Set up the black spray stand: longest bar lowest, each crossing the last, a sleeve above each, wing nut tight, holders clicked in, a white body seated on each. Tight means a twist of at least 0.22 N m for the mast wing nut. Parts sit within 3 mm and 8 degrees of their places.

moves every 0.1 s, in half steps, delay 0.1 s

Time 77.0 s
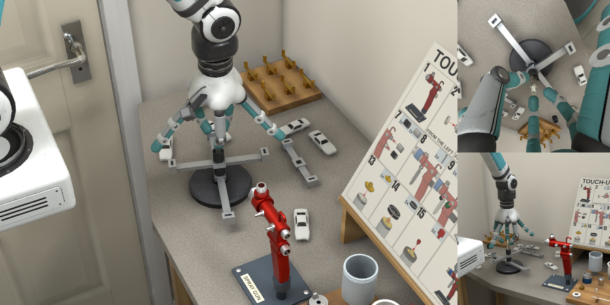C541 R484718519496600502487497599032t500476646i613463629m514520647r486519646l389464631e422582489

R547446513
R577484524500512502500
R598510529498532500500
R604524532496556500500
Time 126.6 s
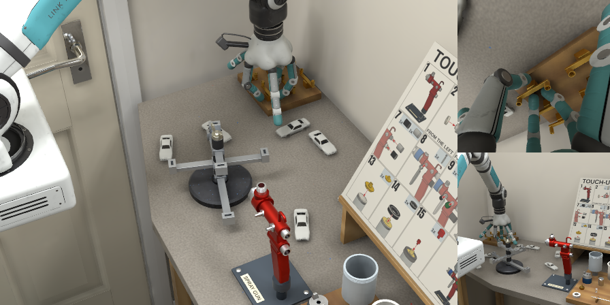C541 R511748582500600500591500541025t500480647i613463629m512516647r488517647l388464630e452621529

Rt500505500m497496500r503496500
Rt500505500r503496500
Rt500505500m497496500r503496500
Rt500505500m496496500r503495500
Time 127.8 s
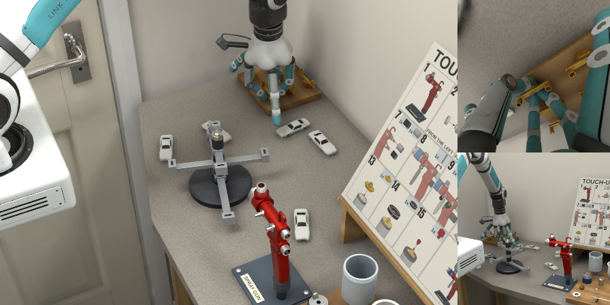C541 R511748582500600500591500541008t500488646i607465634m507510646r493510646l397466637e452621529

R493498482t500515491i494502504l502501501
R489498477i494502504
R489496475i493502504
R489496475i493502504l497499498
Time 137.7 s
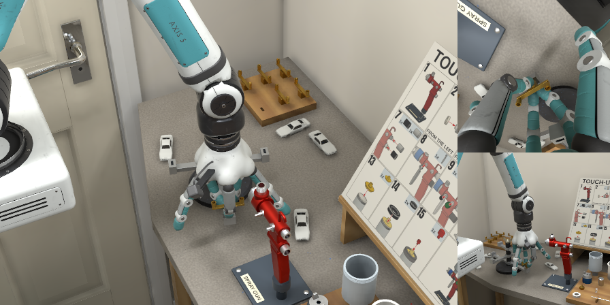C541 R488741491501600499488501599008t500487647i590471645m508509646r493509646l402468642e440589484

R498512498
R498510500
hold
R498500498
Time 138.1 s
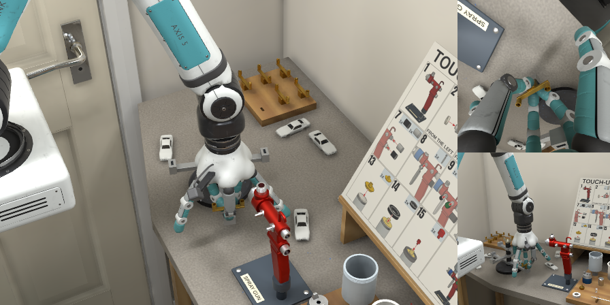C541 R488743491501600499488501599008t500487647i590471645m508509646r493509646l402468642e441590484

R498496498
hold
hold
R498496500
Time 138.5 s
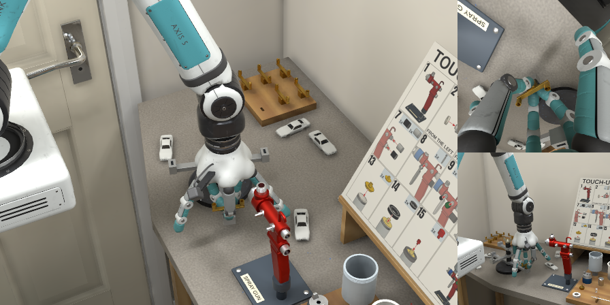C541 R488742490501600499488501599008t500487647i590471645m508509646r493509646l402468642e440590484

hold
hold
Rt501514492m498492496r501493497
Rt500505498m500497499r500497499l499500500
Rt500499500m501500500r499500500
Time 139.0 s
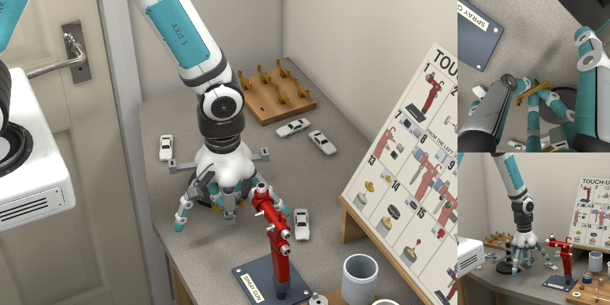C541 R488742490501600499488501599009t500487647i590471645m508510646r492510646l402468642e440590484

R498496498m501500500
Rt500500499m501500499r499501499
Rt500500499m501501499l501500501
Rt500498499i501500499m502502499r498502499l500500501
Rt500494499i509497495m504506500r496505500l495498496
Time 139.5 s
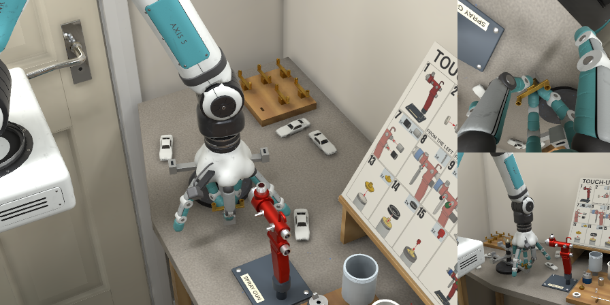C541 R488742491501600499488501599014t500484647i590471645m509511646r491512646l402468641e440590484

Ri515495491l493497495
Ri516495490m502504501r498504501l488496491
Ri512496491r499502501
Ri509497493l494498495
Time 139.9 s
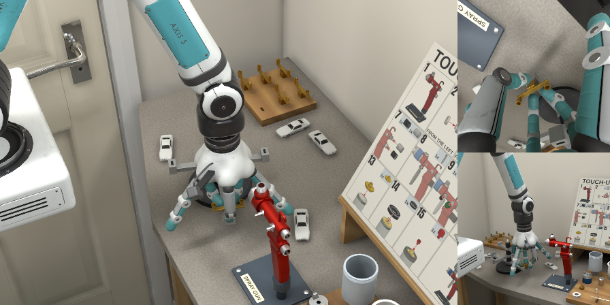C541 R488742490501600499488501599025t500479646i606465635m512516646r488516646l393465634e440590484

Rt500501500i506498495l495498495
R498488498l496499496
R498474498
R498452498500506500500i501500499
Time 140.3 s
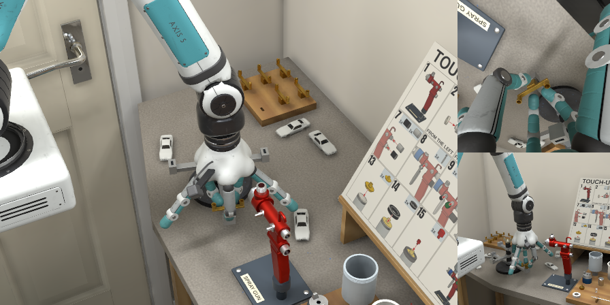C541 R488739490501600499488501599025t500479646i612463630m512517647r488516647l388464630e438588483

R500430502500514500500
R505410516500528500500
R510404536500540500500
R520422567502552500500
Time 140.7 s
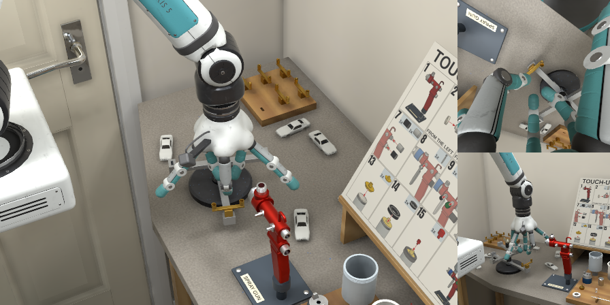C541 R489721494501600498508501600025t500480646i611464631m512517647r488516647l387464629e423582482

R529450595502560500500
R534478612502564502500i502499498
R532498616502566502500
R527510619502566500500
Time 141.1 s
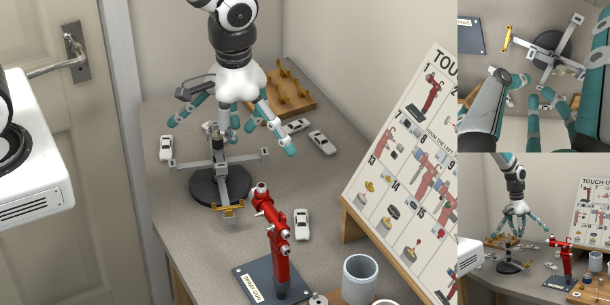C541 R496715517500600499553501585025t500480646i612463630m512517647r488516647l387464629e426584490

R521518619504564500500
R513526617504560500500
R506534616502554500500
R502540614502542500500
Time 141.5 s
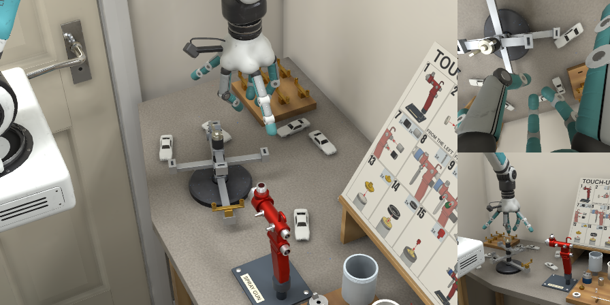C541 R499720544500600499585501553025t500480646i613463629m512517647r488516647l387464629e435591503

R498542614504528500500
R498542614504514498500
R498544612502504498500
R498544610
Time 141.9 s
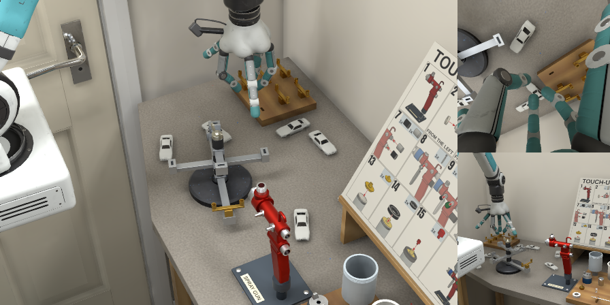C541 R499730569500600499591500541025t500480646i613463629m512517647r488516647l387464629e441601517

R498540606
R497534592
R498528572
R498522544
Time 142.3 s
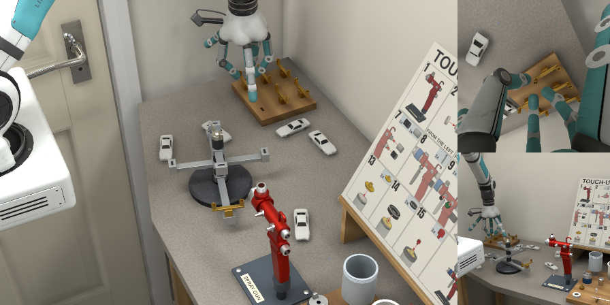C541 R499738590500600499591500541025t500480646i613463629m512517647r488516647l387464629e444613530

R499516520
R500508504
hold
hold
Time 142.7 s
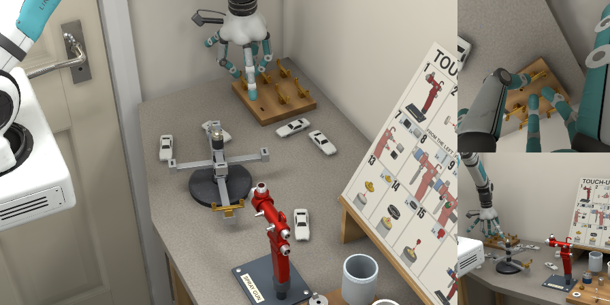C541 R499740593500600500591500541025t500480646i613463629m512517647r488516647l387464629e444616532

hold
R500506498
R500516496
R498526496
R498530496500502500500
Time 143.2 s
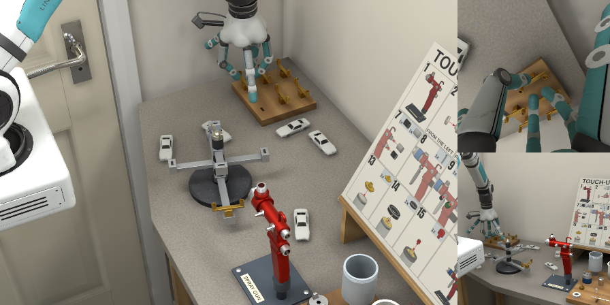C541 R499743593500600500591500541025t500480646i613463629m512517647r488516647l387464629e445618533

R498526498
R500518498
R500508498
hold
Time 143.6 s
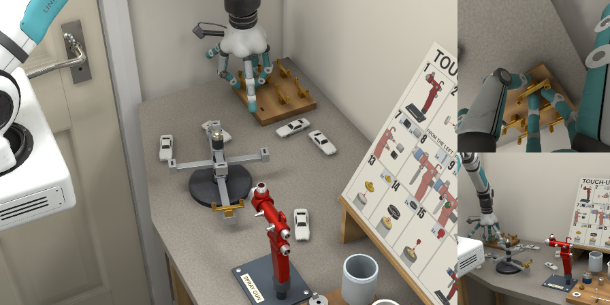C541 R499748593500600500592500540025t500480646i613463629m512517647r488516647l387464629e446621534

hold
hold
Rt500503500m498497500r502497500
Rt500504500m497496500r503496500
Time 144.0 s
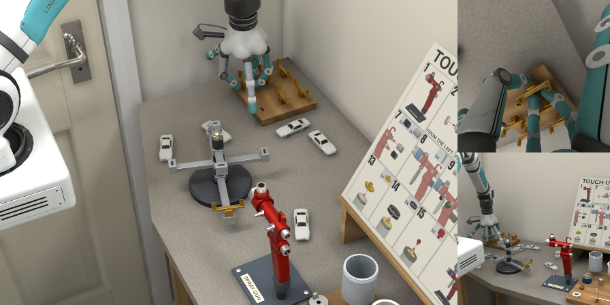C541 R499749593500600500592500540025t500480646i613463629m512517647r488516647l387464629e446621534

Rt500504500m497496500r503496500
Rt500504501m497496500r503496500
Rt500504501m497496500r503496500
Rt500505500m497496500r503496500
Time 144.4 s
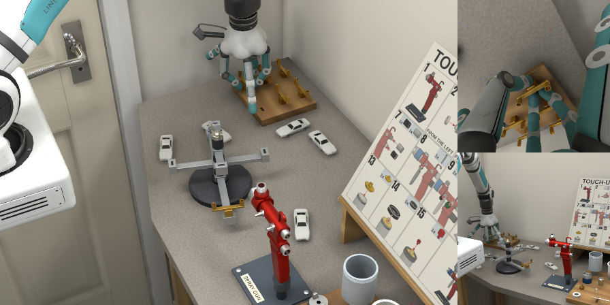C541 R499749593500600500592500540014t500485647i613463629m509512647r491512647l387464629e446621534

Rt500501499m496495499
Rt500504498i499500500m498497498r502497498
Rt500508495i497501502m496495495r504494495l503501503
Rt500513493i494502505m495493494r506492494l506502505
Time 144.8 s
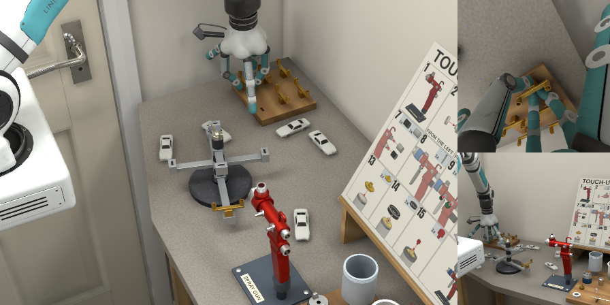C541 R499748593500600500592500540010t500485647i612464630m507510647r492510647l387464629e446621534

R500492498i494502505m495492495
R500482498i495502504l506502505
R498470496502504500500i497501502m495492495r505492495l506502505
R496456492502514500500l506502504
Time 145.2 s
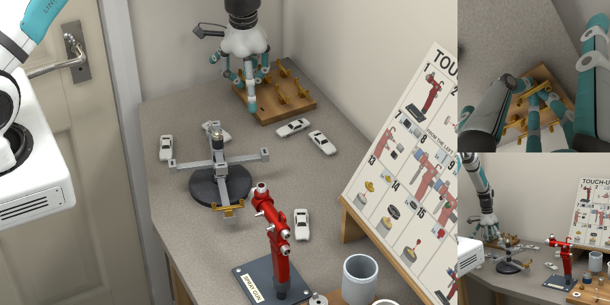C541 R499746593500600500592500540009t500487647i601467639m507510646r493510646l394466635e446619533

R491450476500532500500l506502504
R481454455500554500500i502500499l507502504
R475464439500572500500r504491495l507502504
R474476433500580502500l507502504
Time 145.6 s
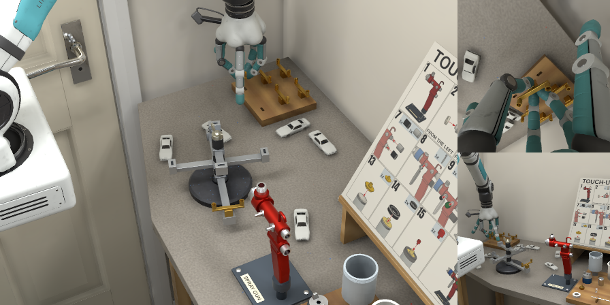C541 R496737586501600501600499510009t500487647i597468642m507510646r493510646l402468640e441608526

R474486433500584502500
R474492437500586500500m496492495l505501503
R472492437498584500500
R472492437498584502500
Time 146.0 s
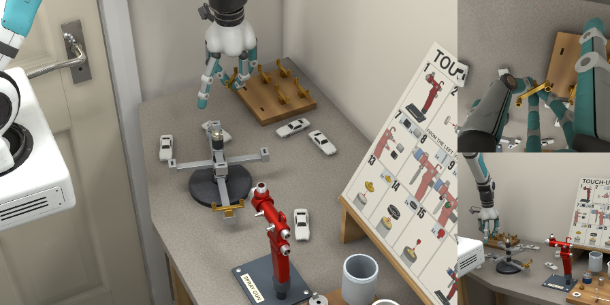C541 R491735573500600501586500448009t500487647i600468640m507510646r493510646l408470644e438600519

R472494435500584500500
R472494429500584500500
R472494431500574500500
R474494437500560500500l501501500
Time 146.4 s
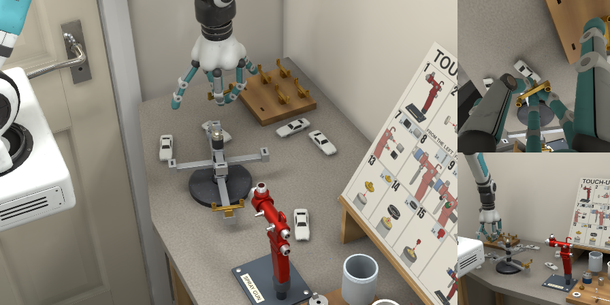C541 R485734558500600500539500408009t500487647i600468640m507510646r493510646l410470645e434594511

R479498451498542500500
R486502471498522500500
R493504486500508500500
hold
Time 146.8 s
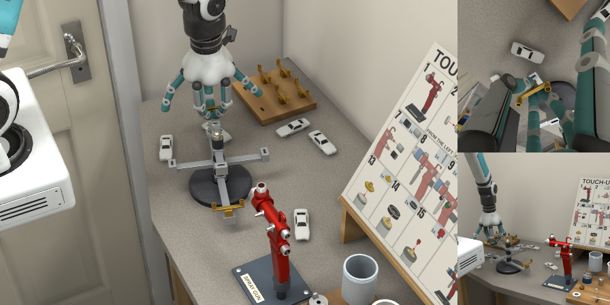C541 R481734550500600500513500401009t500487647i600468640m507510646r493510646l411471645e432592508

hold
hold
R498510494502496502500
R498520494504494502500
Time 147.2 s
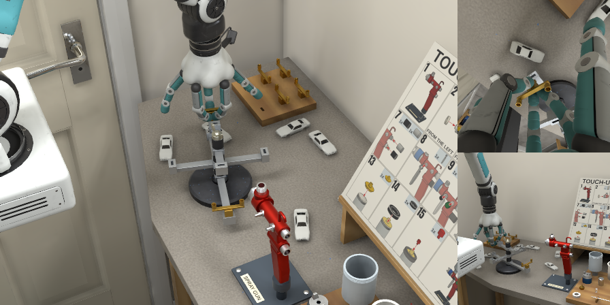C541 R481735549500600501514501401009t500487647i600468640m507510646r493510646l411471645e433592508

R500522494m497491495
R498518496
R498514498
R498508498
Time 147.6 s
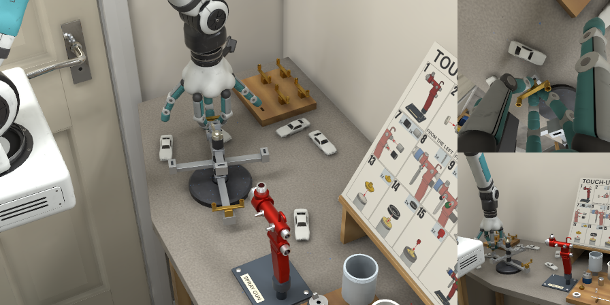C541 R481739549499600502515502401009t500487647i600468640m507510646r493510646l411471645e435594510

R500506498
R500506498
R500504498
hold
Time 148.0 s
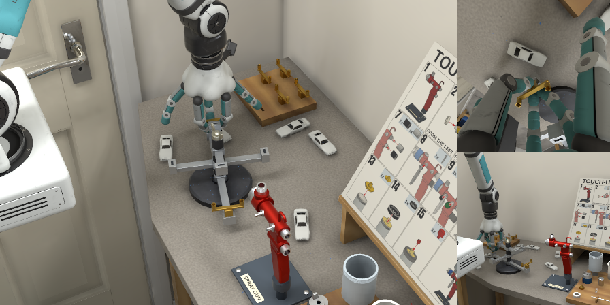C541 R481741549500600502515502401009t500487647i600468640m507510646r493510646l411471645e436595511

hold
R498506498
R498510498
R498512498
R498512498
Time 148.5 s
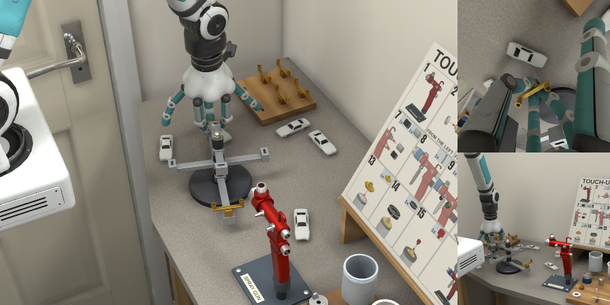C541 R481742549500600502515502401008t500487647i600468640m507509646r493509646l411471645e437595511

Rr503491495
hold
R500500498
R500494498
hold
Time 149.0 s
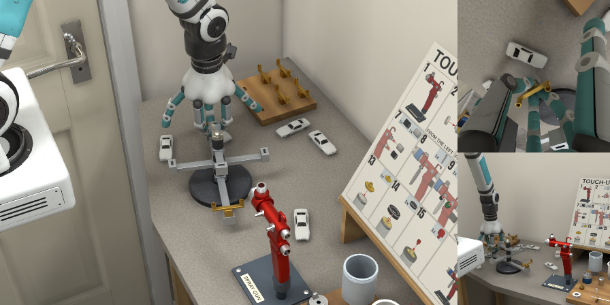C541 R481743549500600502515502401008t500487647i600468640m507510646r493510646l411471645e437596511

hold
hold
hold
hold
hold
hold
hold
hold
hold
hold
Rt500512493m498491495r502491495
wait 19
Rt500508496m499494498r501494497
Rt500502499m500499499r500498499
Rt500499500m500501500r500501500
hold
Rt500499500m501500500r499500500
Rm501500499r499500499
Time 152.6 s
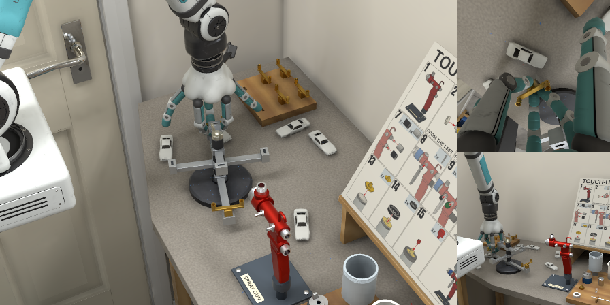C541 R481742549500600502515502401013t500484647i600468640m508512646r492512647l411471645e437595511

Rt500496499i501500499m503503499r497503499l498499499
Rt500494499i506498496m505506499r495506499l490497495
Rt500495500i509497493m504505501r496505501l487496492
R498498496i508497494m502503501l484495490
Rr499501501l486495490
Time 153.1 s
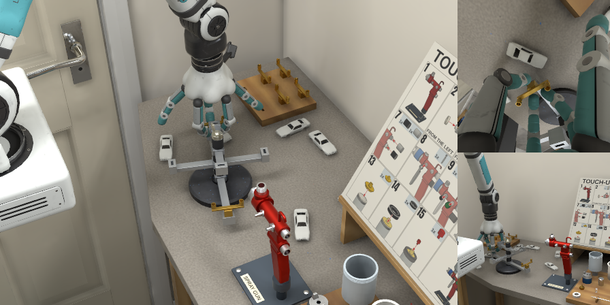C541 R481742549500600502515502401025t500479647i606466636m512517646r488517647l399467638e437595511

Ri504498496l490496492
R500496498i504498496l494498495
R500486498
R498472498i507498494
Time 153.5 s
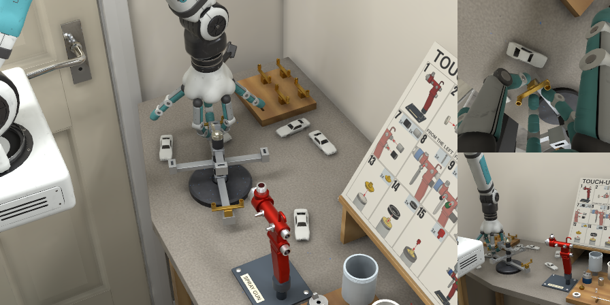C541 R481741549500600502515502401026t500479647i607465634m512517646r488517647l388463630e436595511

R498450496
R504436502500494502500i504499496
R521434515500476500500i503499497
R540448530500452500500
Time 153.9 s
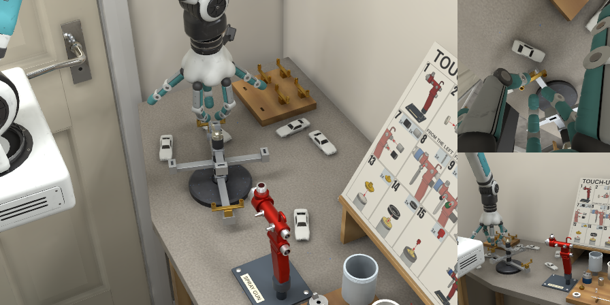C541 R483729551499600502523502403026t500479647i610464632m512517646r488517647l388463629e431590506

R556480543500428500500
R565510546500412498500
R563524547500404498500
R558524543500404498500
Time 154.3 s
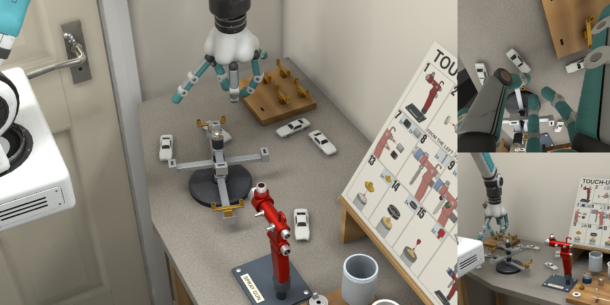C541 R496729561499600501576501435026t500479647i612464630m512517646r488517647l388464629e439597513

R554522541502404498500
R554522541502404498500
R559524545500406498500
R559526545500414498500
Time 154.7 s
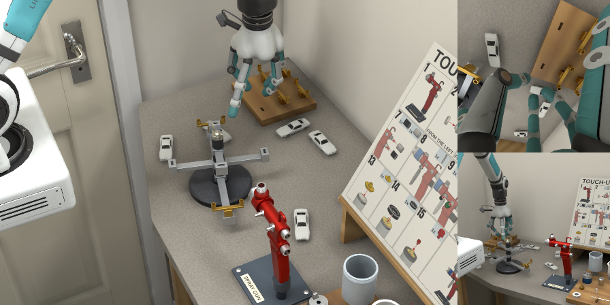C541 R509734571499600500600501502026t500479647i612464630m512517646r488517647l388464629e447608520

R552524539502432498500
R542518530502452498500
R525514517500472498500
R510510507500488498500
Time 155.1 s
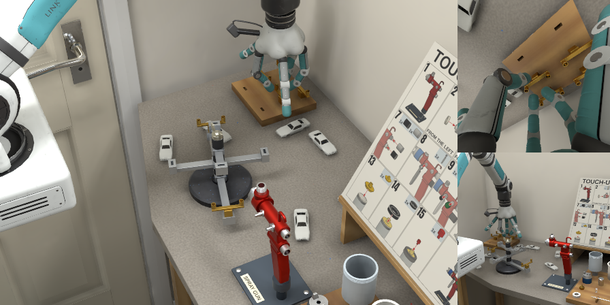C541 R518739578500600500592500540026t500479647i612464630m512517646r488517647l388464629e453618525

R502504502
R500498498502500500500
R500498498
R500498498
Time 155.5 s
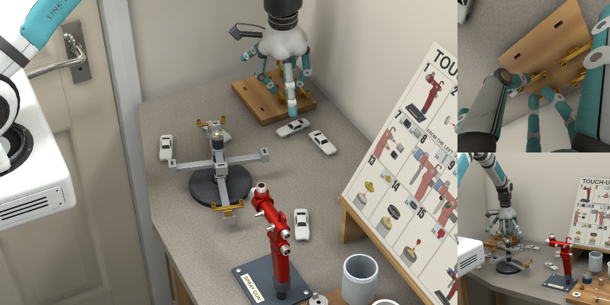C541 R519740579500600500591500541026t500479647i612464630m512517646r488517647l388464629e454619525

R500500498
R500508498
R498518496
R498526496
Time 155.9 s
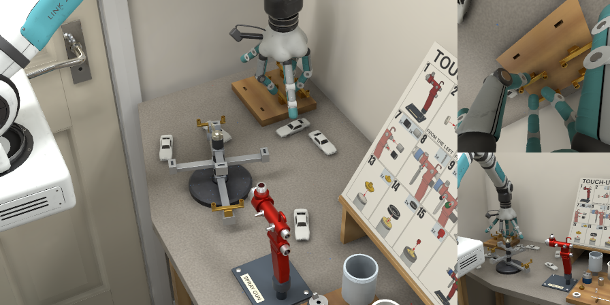C541 R519743579500600500591500541026t500479647i612464630m512517646r488517647l388464629e454620525

R498530498500502500500
R500526498
R500516498
hold
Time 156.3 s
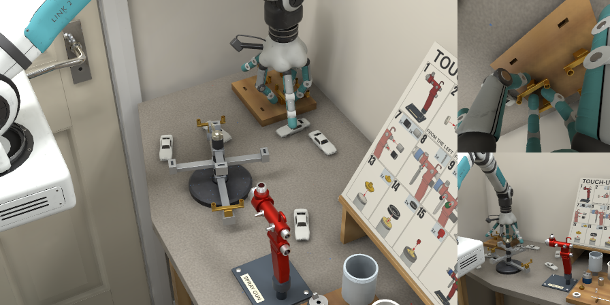C541 R519748579500600500592500540026t500479647i612464630m512517646r488517647l388464629e456624527

hold
hold
hold
Rt500503500i501500499m499498500r502498500
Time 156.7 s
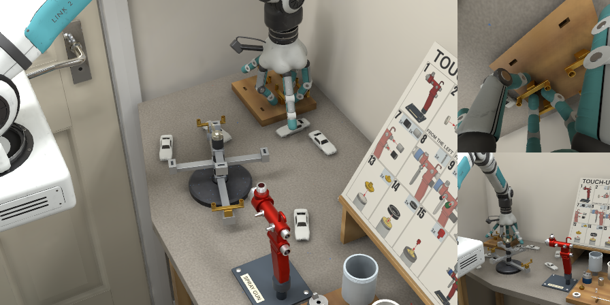C541 R519748579500600500592500540026t500479647i612464630m512517646r488517647l388464629e456624527

Rt500506500m497496500r503496500
Rt500506500r503496500
Rt500506500i502499498m497496500r503495500
Rt500506500m497496500r504495500
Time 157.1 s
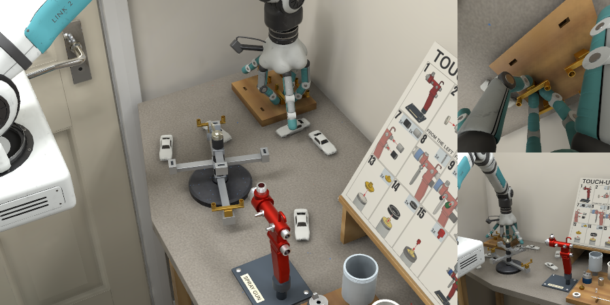C541 R519748579500600500592500540016t500484647i610464631m510513647r490513647l388464629e456624527

Rm497496500r504495499
Rt500501499m497496500r501499499
Rt500506497m498498499r502496498
Rt500510494i499500501m497495496r504494496l503501503
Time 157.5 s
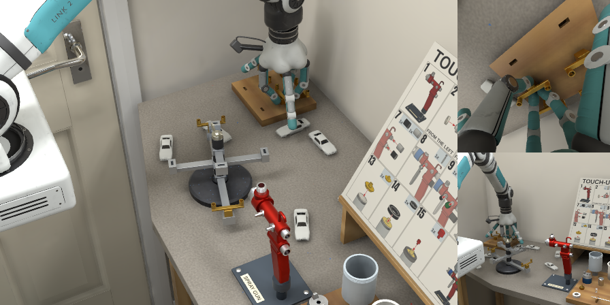C541 R519748579500600500592500540011t500486648i612464630m508511648r492511647l388464629e456624527

Rt500514492i495502504m495493494r506491494l506502505
R498496496t500514492i493503506m495492494r506490494l506502505
R500486498t500513493i494502505l506502505
R500474496i494502505l506502505
